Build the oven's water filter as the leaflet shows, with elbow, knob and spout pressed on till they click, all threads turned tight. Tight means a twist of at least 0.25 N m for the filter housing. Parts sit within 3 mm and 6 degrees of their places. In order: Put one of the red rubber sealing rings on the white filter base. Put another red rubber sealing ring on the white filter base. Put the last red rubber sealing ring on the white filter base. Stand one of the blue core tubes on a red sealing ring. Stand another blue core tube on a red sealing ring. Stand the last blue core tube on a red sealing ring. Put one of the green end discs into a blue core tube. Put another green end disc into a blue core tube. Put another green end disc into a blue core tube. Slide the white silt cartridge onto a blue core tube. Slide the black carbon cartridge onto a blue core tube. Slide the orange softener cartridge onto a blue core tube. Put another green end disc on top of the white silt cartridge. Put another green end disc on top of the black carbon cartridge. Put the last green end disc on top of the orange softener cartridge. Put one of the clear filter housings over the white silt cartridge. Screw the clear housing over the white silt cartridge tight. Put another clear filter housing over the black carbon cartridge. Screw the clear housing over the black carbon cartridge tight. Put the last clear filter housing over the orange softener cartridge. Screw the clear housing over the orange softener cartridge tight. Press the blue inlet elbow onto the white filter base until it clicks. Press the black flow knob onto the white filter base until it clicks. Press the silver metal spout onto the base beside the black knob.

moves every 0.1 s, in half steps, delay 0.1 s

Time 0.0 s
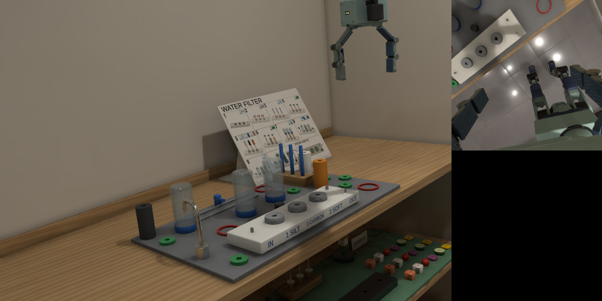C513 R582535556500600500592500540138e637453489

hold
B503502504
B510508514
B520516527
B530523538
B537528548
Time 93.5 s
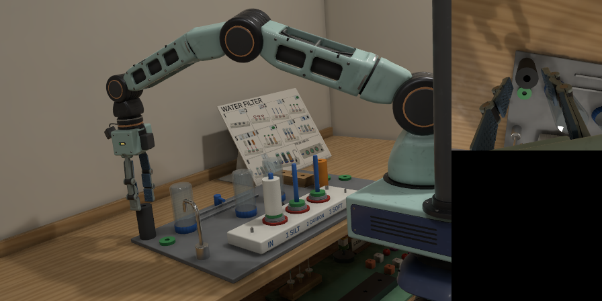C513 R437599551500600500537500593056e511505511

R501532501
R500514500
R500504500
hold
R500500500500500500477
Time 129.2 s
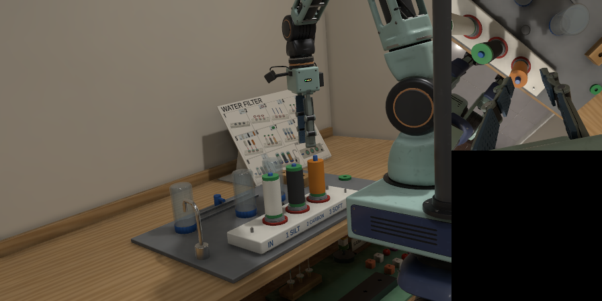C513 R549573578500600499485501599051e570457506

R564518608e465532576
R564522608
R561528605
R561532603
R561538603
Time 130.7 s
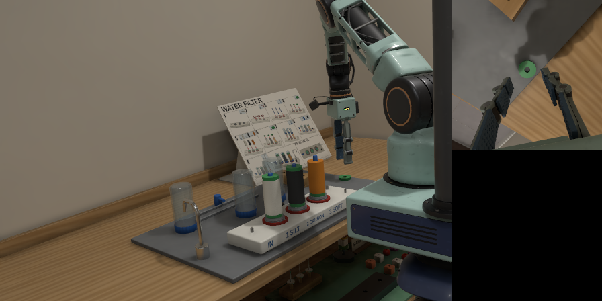C513 R581603631500600500485500599054e568491555

hold
R500518500
R500538500
R500554500
R500556500
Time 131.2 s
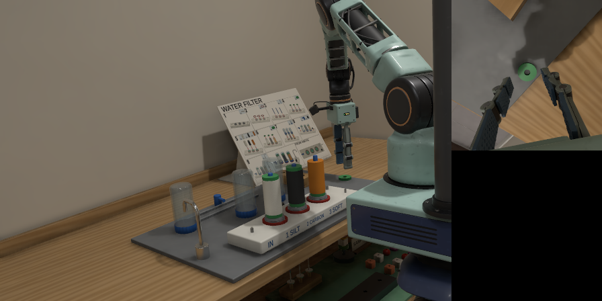C513 R581610631500600500485500599054e568494558

R500542500
R500530500
R500514500
hold
hold
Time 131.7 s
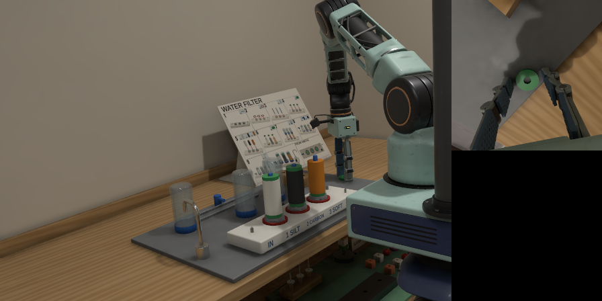C513 R581617631500600500485500599054e568498560

R500500500501500501476
R500500500
hold
hold
hold
hold
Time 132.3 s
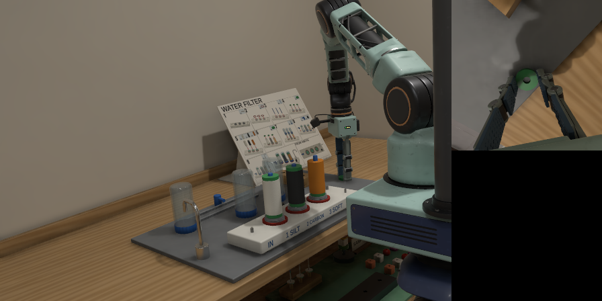C513 R581617632499600501485499599036e569497560

hold
hold
R499478499
R497452495
R492426482e487456467
R485414465499500499500e484442451
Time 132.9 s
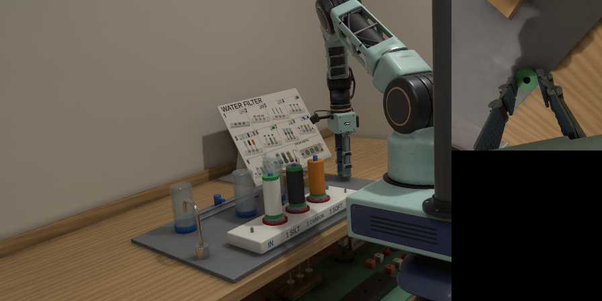C513 R581610630499600501485499599036e568491555

R473414444e484430437
R464418426
R457428413
R453440405
R452450401
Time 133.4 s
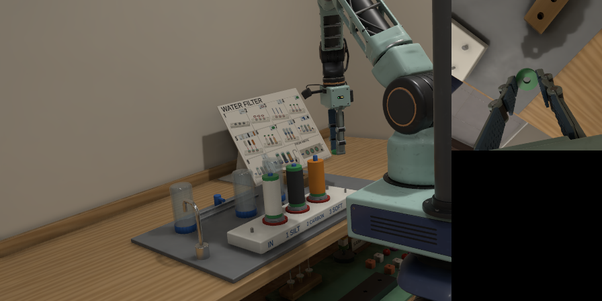C513 R572588612500600501485499599036e564471534

R449456398
R449460395
R449462395
R449464398
R450468402
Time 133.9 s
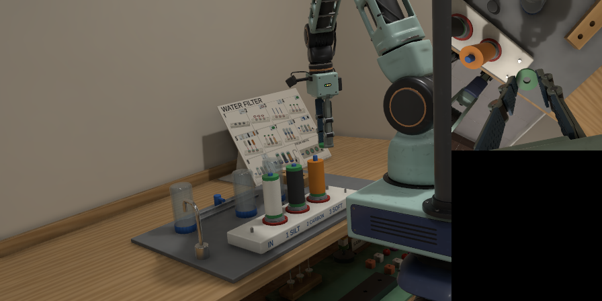C513 R558577584500600501485499599036e569458509

R460482416
R469498435
R481514461
R489520482
R495514493
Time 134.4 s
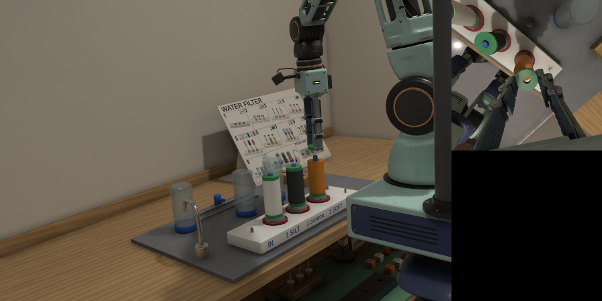C513 R550575567500600500485500599036e575455500

hold
hold
hold
R500502500
R500506500
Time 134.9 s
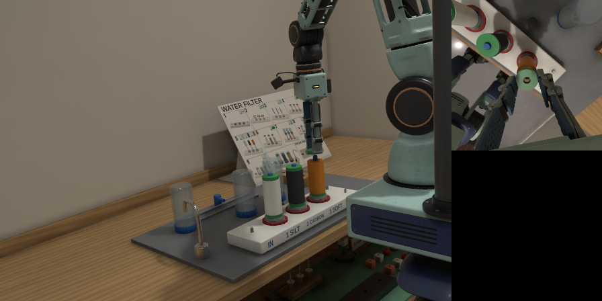C513 R549576566500600500485500599036e574455500

R499510501
R499510501
R500510500
R500512500
R500512500
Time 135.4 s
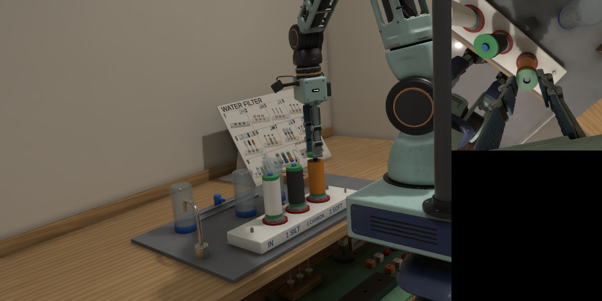C513 R549579566500600500485500599036e573455501

R500512500
R500510500
R500506500
hold
hold
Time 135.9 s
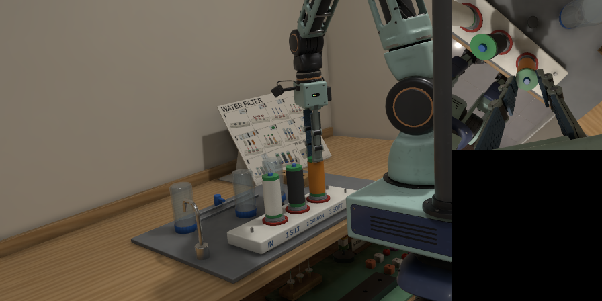C513 R549581566500600500485500599036e571456502

R500500500500502500515
hold
hold
hold
R500496500
R497480500
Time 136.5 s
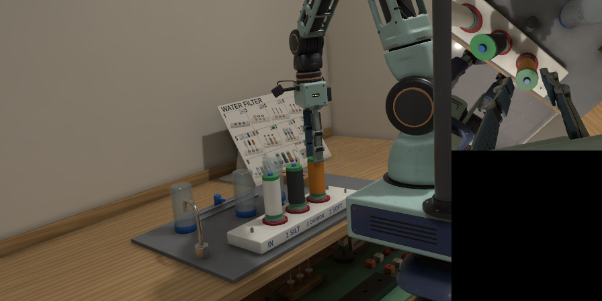C513 R549581566500600500486500599051e572456502

R489464503
R466462508
R438474509500498500516
R407492514e450514514
R388504518500500500520e428524524
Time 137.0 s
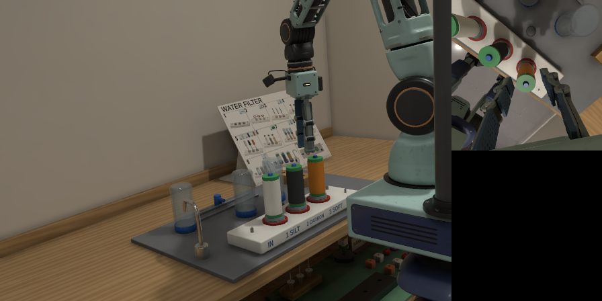C513 R539574568500600500485500599055e568456502

R377510521
R375510520
R392514516
R410516514
R440516511
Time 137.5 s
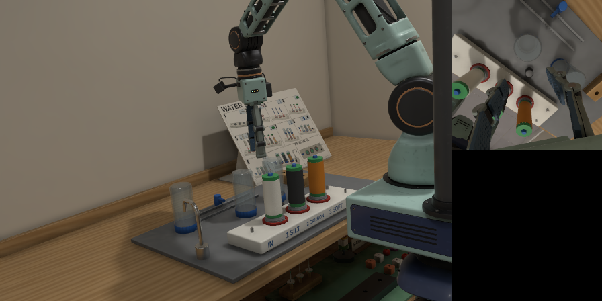C513 R508577573501600500486500599072e549466509

R465516506
R486510504
hold
hold
R500500500
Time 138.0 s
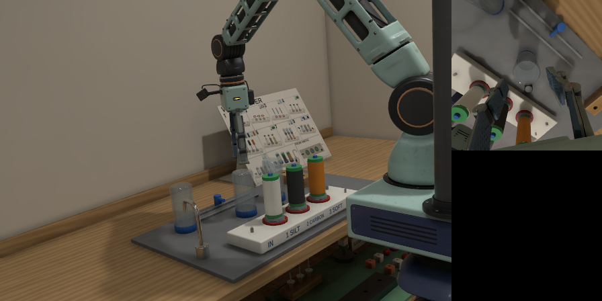C513 R501579574500600500486500599072e545468511

R500502500
R500518500
R500536500
R500548500
R500550500
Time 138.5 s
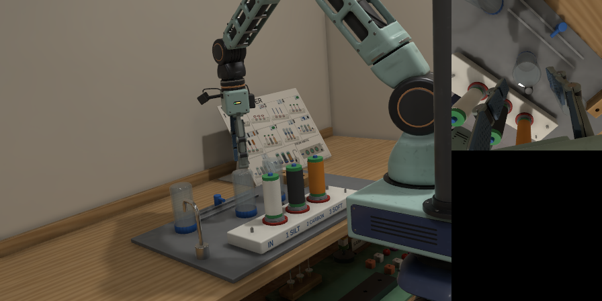C513 R501585574500600500486500599072e543470513

R500542500
R501528499
R500512500
R500504500
hold
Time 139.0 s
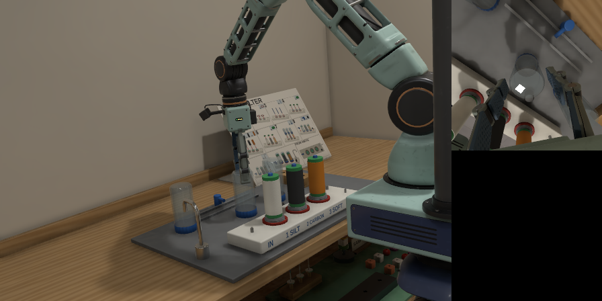C513 R501593574500600500486500599072e541472515

R500500500500500500476
hold
hold
hold
hold
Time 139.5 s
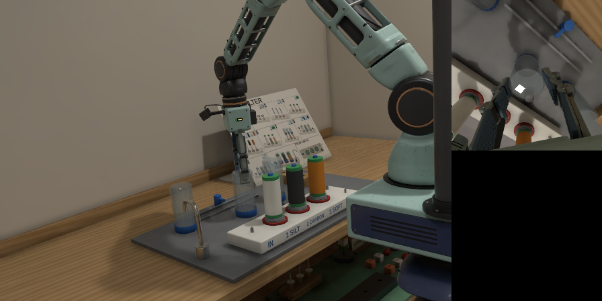C513 R501593574500600500486500599057e541472515

hold
hold
hold
R500476500
R501448499500498500500
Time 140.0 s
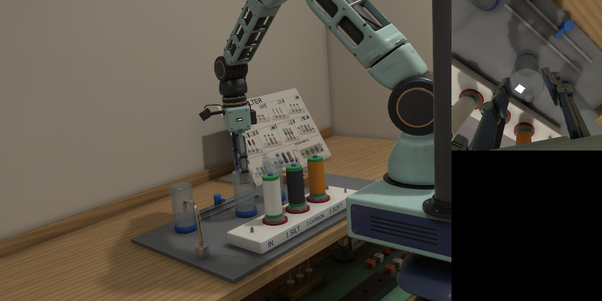C513 R501591574500600500486500599056e542471514

R504416490500494500500e531470468
R509396481500486500500e543462461
R515392468500474500500
R519404458500462500500
R523418451499448499500
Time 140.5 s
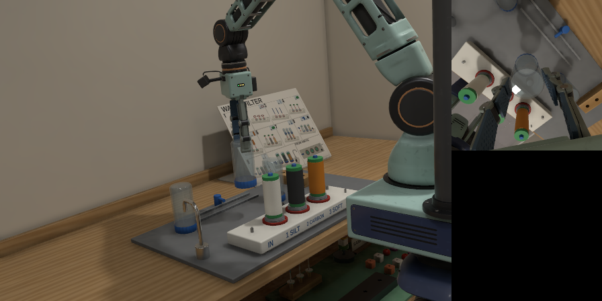C513 R504566568499600501467499594056e555461504

R522434445499436499500
R522452445499430499500
R524460443499424499500
R525468445499424499500
R524472443499424499500
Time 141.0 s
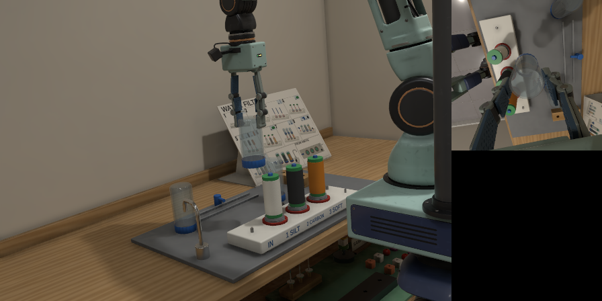C513 R511552553499600500415499553056e571454495

R525476442499424499500
R526482440499430499500
R525494445500444500500
R518508452500458500500
R511518470499476499500
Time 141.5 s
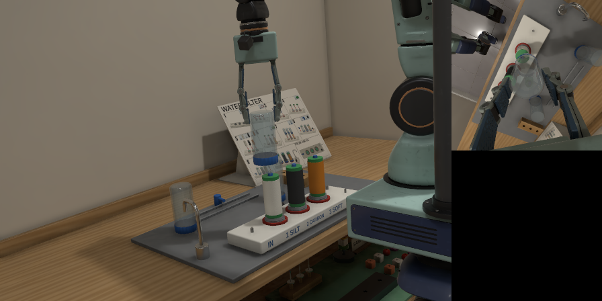C513 R517549538499600501400499498056e585452487

R505522486499488499500
R501516496
hold
hold
hold
R500522500
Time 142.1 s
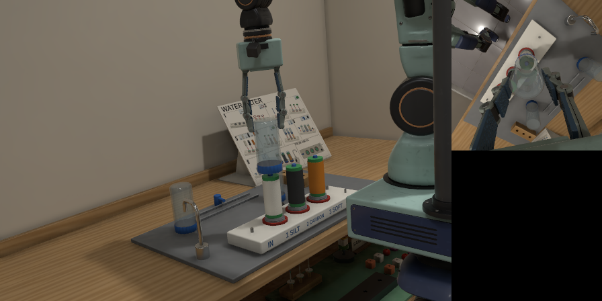C513 R518552536500600500400500493056e585452487

R500548500
R500566500
R500570500
R500574500
R500572500
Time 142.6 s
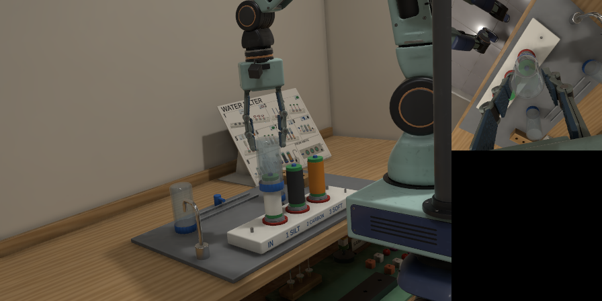C513 R518568536500600500400500493056e577453491

R500558500
R501544499
R501526499
R500514500
R500508500
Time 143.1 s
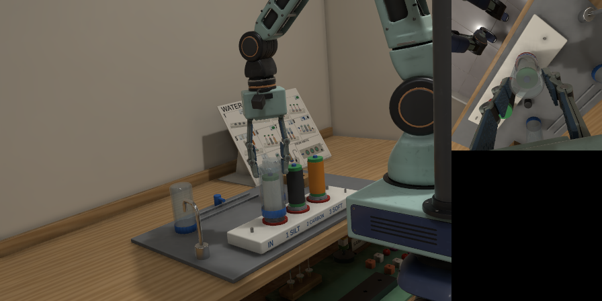C513 R518580536500600500400500493057e571454494

R500506500
R499506499500500503500
hold
hold
R497504500499526501500
R497502500499554501500
